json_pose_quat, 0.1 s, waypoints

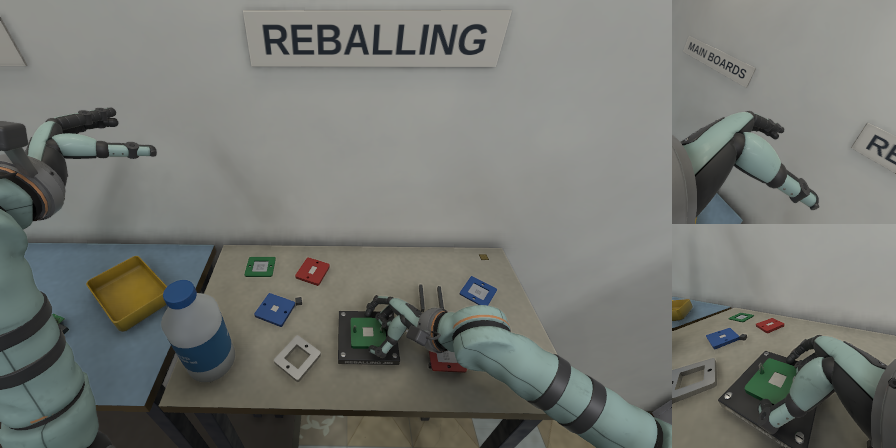R 416 -113 23, 1 70 -71, 100 -4 -2, 41, tips 15 3 97, 13 74 97, 5 38 51. L 507 196 373, 69 -70 -19, -73 -67 -17, 81, tips 13 10 103, 18 -89 104, 3 -89 105. Base. Camera 93 -21 550, 76 -8 -64, -11 -99 0
{"right": {"position": [0.416, -0.113, 0.023], "rotation": [0.269, -0.668, -0.640, -0.268], "gripper": 0.041, "thumb": [0.015, 0.003, 0.097], "index": [0.013, 0.074, 0.097], "middle": [0.005, 0.038, 0.051]}, "left": {"position": [0.507, 0.196, 0.373], "rotation": [0.196, 0.683, -0.359, 0.605], "gripper": 0.081, "thumb": [0.013, 0.010, 0.103], "index": [0.018, -0.089, 0.104], "middle": [0.003, -0.089, 0.105]}, "base": [0.000, 0.000, 0.000]}

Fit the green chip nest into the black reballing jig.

{"right": {"position": [0.416, -0.112, 0.023], "thumb": [0.014, 0.002, 0.100], "index": [0.013, 0.076, 0.100], "middle": [0.005, 0.035, 0.060]}, "left": {"rotation": [0.197, 0.683, -0.358, 0.605]}}
